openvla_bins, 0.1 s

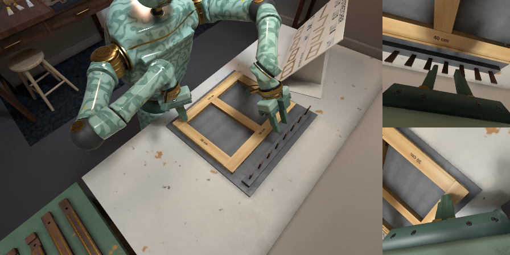R -26 -41 810, 33 65 68, -94 26 20, 0. L 305 -11 716, 42 77 48, 71 -60 36, 40. Base. Camera 688, -7 -56 -82

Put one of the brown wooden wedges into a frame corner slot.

128 128 128 128 128 128 0 131 132 129 110 143 118 92 128 128 128
